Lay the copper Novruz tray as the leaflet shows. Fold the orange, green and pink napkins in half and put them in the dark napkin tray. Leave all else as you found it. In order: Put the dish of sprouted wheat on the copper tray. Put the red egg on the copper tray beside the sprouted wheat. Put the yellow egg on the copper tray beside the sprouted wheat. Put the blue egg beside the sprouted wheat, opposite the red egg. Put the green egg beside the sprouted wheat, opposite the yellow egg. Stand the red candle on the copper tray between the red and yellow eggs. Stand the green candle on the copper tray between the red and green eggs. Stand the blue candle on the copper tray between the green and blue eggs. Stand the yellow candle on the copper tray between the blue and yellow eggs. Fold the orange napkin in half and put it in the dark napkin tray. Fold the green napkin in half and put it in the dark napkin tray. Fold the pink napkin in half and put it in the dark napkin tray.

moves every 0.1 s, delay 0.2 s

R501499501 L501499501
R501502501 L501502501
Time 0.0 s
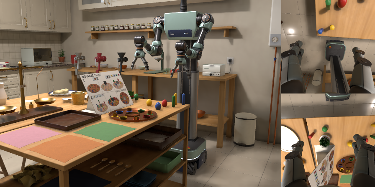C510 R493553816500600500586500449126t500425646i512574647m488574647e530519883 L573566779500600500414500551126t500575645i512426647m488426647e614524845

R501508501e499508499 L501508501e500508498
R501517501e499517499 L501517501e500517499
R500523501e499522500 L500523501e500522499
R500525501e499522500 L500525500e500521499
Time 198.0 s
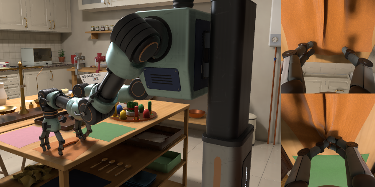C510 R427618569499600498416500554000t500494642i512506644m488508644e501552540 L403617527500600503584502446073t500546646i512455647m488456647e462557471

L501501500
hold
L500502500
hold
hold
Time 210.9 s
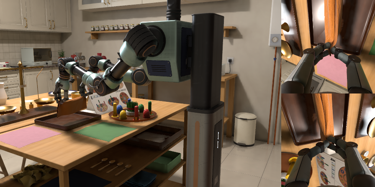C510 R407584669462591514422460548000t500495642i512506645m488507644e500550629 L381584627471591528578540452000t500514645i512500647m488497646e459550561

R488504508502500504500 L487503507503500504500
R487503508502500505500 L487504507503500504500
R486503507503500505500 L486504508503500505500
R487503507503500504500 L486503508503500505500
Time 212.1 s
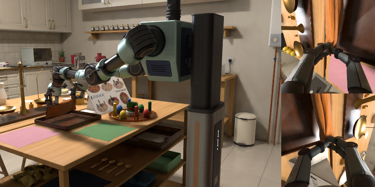C510 R389590680446581523431442543000t500495642i512506645m488507644e495538636 L363590638456581538569558457000t500514645i512500647m488497646e449538562

R503513498 L503514498
R509515495499499500500 L507514495501501500500
R511513494 L511513493500501499500
R513513492499499499500 L513512491
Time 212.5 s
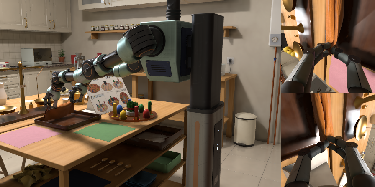C510 R387596681444579524432439542000t500495642i512506645m488507644e493533638 L361596639454579539568560458000t500514645i512500647m488497646e446532563

R513509492498500498500 L513509492499500498500
R514509491498500497500 L514510491499500497500
R514509491498500498500 L513509491499500497500
R514510491498500498500 L514510491498501497500
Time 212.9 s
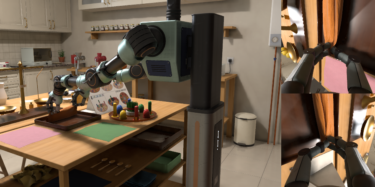C510 R392601678445581521431442543000t500495642i512506645m488507644e497541636 L366601636456581539569558457000t500514645i512500647m488497646e450541561

R513509492498500498500 L513508492499501498500
R514509492498499498500 L514509491499500498500
R514509492498499498500 L514510491499500497500
R514509492499499498500 L513510491499500497500
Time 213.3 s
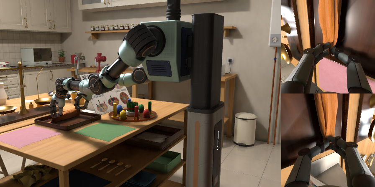C510 R397606675448583519429446545000t500495642i512506645m488507644e500548633 L371606633460583538571554456000t500514645i512500647m488497646e454548559

R513509492498500498500 L513509491499501498500
R514509492498500498500 L513508491500501498500
R514507492499500498500 L513508492500500497500
R513506492499500498500 L513506492499500498500
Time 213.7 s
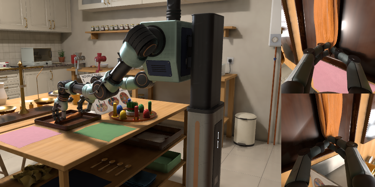C510 R402611672450585516427449545000t500495642i512506645m488507644e504554631 L377611629463585537573551454000t500514645i512500647m488497646e459554556

R511504493499500499500 L512503493499500499500
R509502495 L509502494499500499500
R506501496 L506501497
L503500499
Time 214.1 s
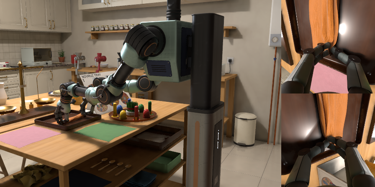C510 R407613669452587514426451546000t500495642i512506645m488507644e508558628 L381613626466587536574549454000t500514645i512500647m488497646e463559554

hold
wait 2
R502498499t500513493i500489495m500490495 L501498499t500479490i500515491m500513493
Rt500500499i500500499m500501499 L502498498t500492496i500500497m500499498
R503498498t500485503i500514502m500513502 L503498498t500507500i500484500m500483501
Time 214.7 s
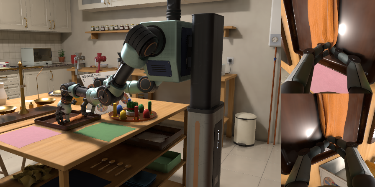C510 R408614668452587514426452546000t500495642i512506645m488507644e509560627 L382614626466587536575548454000t500514645i512500647m488497646e464559554

R503498498t500479503i500518502m500517502 L503497498t500513501i500478500m500480501
R504498498t500481503i500517502m500515502 L504497498t500516501i500477500m500479501
R503497498t500490501i500509500 L504497498t500508501i500487501m500489501
R503497498t500497500i500503500 L503496498i500495500m500496500
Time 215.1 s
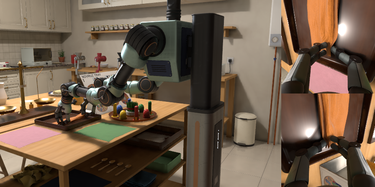C510 R409613668452587514426451546017t500483644i512517646m488517646e510560626 L383613625466587536575548454016t500519645i512487646m488485646e465560554

R503497498t500499500m500501500 L503497498
R503497498 L503497498
R503497498 L503497498
R503498498 L503498498
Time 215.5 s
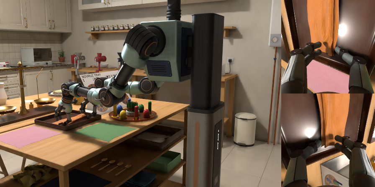C510 R410613667452587514426451546035t500474645i512525647m488525647e511561625 L384612625466587536575548454035t500527646i512475646m488475646e466561553

L502498499
R502499499
hold
hold
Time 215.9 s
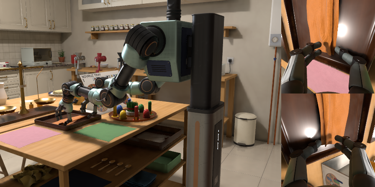C510 R411612667452587514426452546035t500474645i512525647m488525646e511562624 L385612624466587536575548454035t500527646i512475646m488475646e467562553

hold
R501495499499500499500 L502495499499500499500
R502491499499500497500 L502491499498500498500
R503484499498500495500 L503485498497500497500
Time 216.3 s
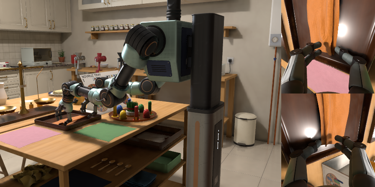C510 R411612666453587514426452546035t500474645i512525647m488525646e511562624 L385612624466587536575548454035t500527646i512475646m488475646e467562553

R504480497497500494500 L505481497496500495500
R508479495496500491500 L508480494494499492500
R512482493495500488500 L510481491491499491500
R515486492495501487500 L513487489490500490500
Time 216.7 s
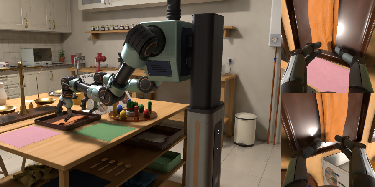C510 R412606666459591511422459548035t500474645i512525647m488525647e509560625 L386605623472591531578541452035t500527646i512475646m488475646e466560555

R518490491495501486500 L516490488490500489500
R519491491495501486500 L517492487490499488500
R518492491494500486500 L516493487490499489500
R516493492495500487500 L514494488491500490500
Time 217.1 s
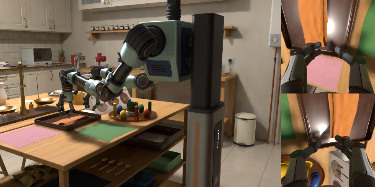C510 R419601662478597504417479551035t500474645i512525647m488525646e505555627 L392601618486597518583521448035t500527646i512475646m488475646e462556558

R514494493496501489500i500501500m500501500 L513495489492500491500i500499500m500499500
R511495494497501492500 L509496492494499494500
R507496496498500495500 L506497495497500496500
R504498498 L504498497499500498500
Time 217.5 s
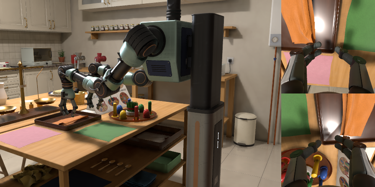C510 R426598659495600498415497553035t500474645i512525647m488525647e502551628 L398599614500600505585503447035t500527646i512475646m488475646e459552559

hold
L501499499
hold
L500498500
R499498501500500502500 L499498501501500501500
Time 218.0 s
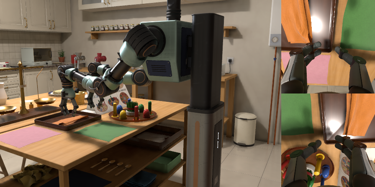C510 R427598658498600496415500552035t500474645i512526647m488526647e501550629 L399598613502600503585500448036t500527646i512474646m488474646e459551560

R497497502501500503500 L497497502502500503500
R493496503503500506500 L494496505504501506500
R489495505504499510500 L491494508507501508500
R487494506505499512500 L489493509509501510500
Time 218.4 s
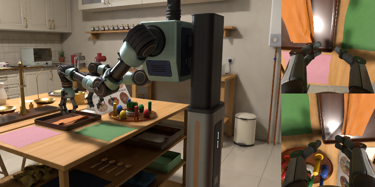C510 R426597659495600498415497552035t500474645i512526647m488526647e501551629 L398598614499600506585504447036t500527646i512474646m488474646e459551560

R484492508507499514500 L487493510509501512500
R483492508507499514500 L486493511509501512500
R483493508506499514500 L486493512510501512500
R484494508506500514500 L485493512510500512500
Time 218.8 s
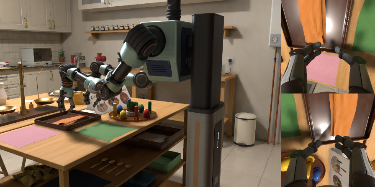C510 R419595663477597506416477550035t500474645i512526647m488526647e503554627 L392595618484597518582523448036t500527646i512474646m488474646e462554559

R484493509507500514500 L486492511510500512500
R483493509507499515500 L486492511510501512500
R483493508507499515500 L485493512510501513500
R483493508506499514500 L485494511510501512500
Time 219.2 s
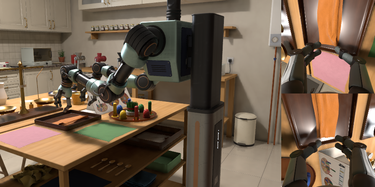C510 R410592667457589514423456546036t500474645i512526647m488526647e506557625 L385592624468589532576544452036t500527646i512474646m488474646e464557558

R483494508506499514500 L486493511510501512500
R485494508506500513500 L487494510509501511500
R488495506505500511500 L489495509508501510500
R492496504504499508500 L492495506506500507500
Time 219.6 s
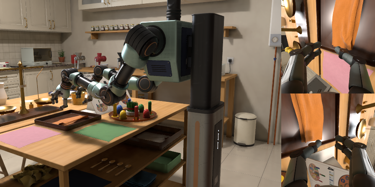C510 R402590671440577521434437540036t500474645i512526647m488526647e508559624 L378590629454577544565563458036t500527646i512474646m488474646e466560556

R495497503503499506500 L496497503504500504500
R498498501501500503500 L499498501
hold
L500499499500500501500
